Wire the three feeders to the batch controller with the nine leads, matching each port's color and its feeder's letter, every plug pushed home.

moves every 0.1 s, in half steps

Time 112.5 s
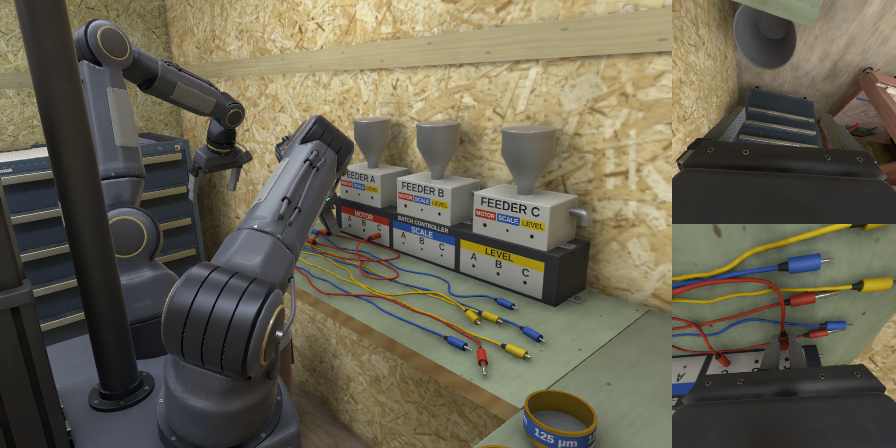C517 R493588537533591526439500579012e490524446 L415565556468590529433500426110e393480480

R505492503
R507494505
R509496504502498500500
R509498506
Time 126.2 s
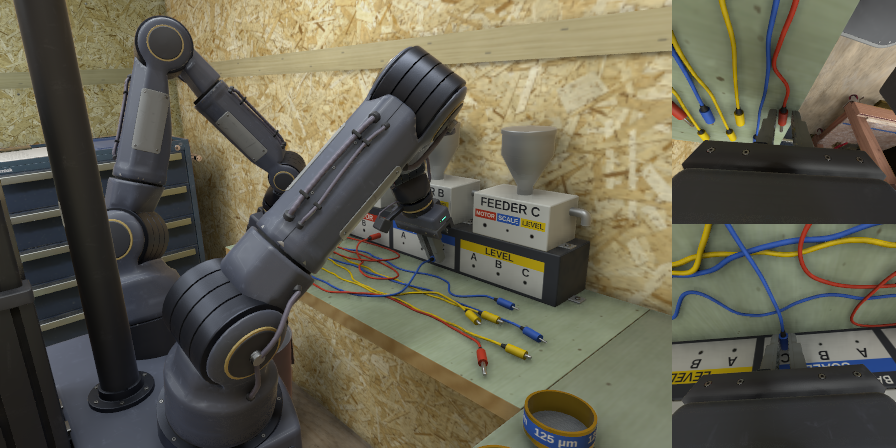C517 R546588484534591526438501579012e521502398 L453593506469590529432500427021e423480476

hold
hold
R498500500502500500500
hold
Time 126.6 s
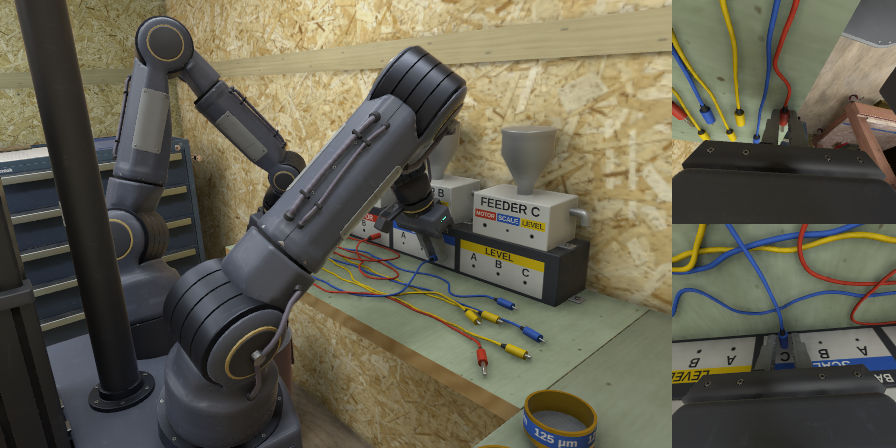C517 R546588485534590527438500579022e521502398 L454593506469591529432500427012e423480476

hold
hold
hold
R490484492 L500486500500502500500
R480470482500502500500 L502470502500504500500
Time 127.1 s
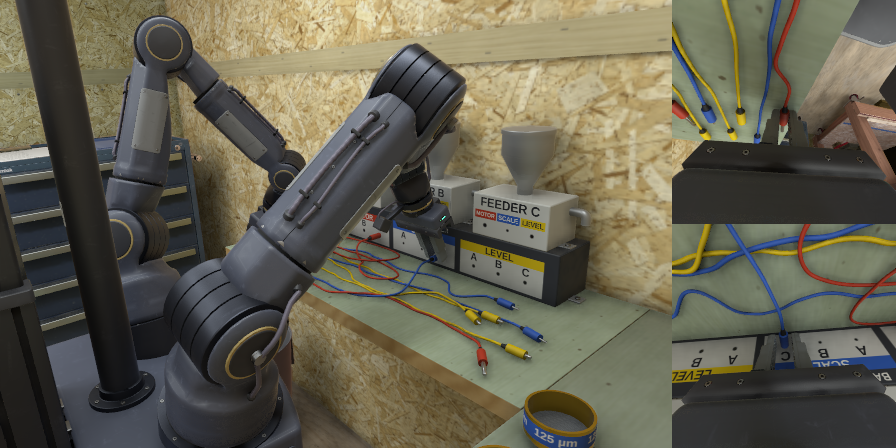C517 R545586484534590527438500579022e521502397 L454592507469590529431500427012e422480476

R475462468500512500500 L506458501500512500500
R478464460500524500500 L511458504500524500500
R482466453500534500500 L518460507500534500500
R488470447500538500500 L522462508500540500500
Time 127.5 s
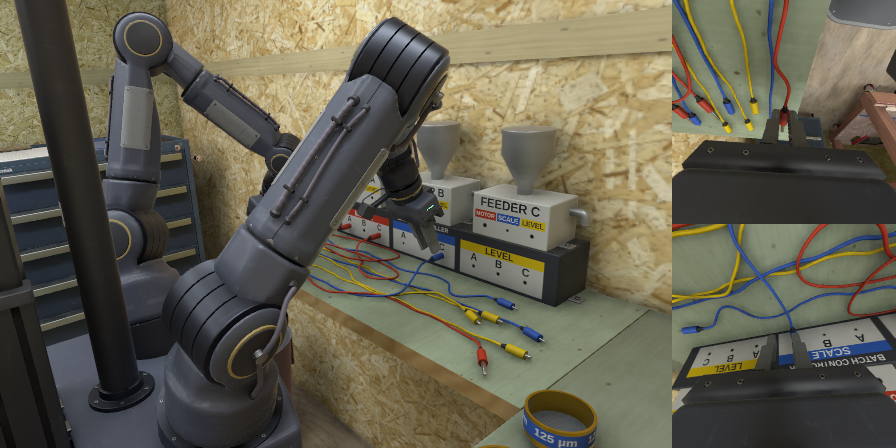C517 R541579475539590521454500589022e515495392 L457584508475591534420500441012e415478476

R499478443498540500500 L527468511500540500500
R508482439498542500500 L533474512500542500500
R517490440500542500500 L537482513502540500500
R521496441500542500500e497494482 L539488513502540500500
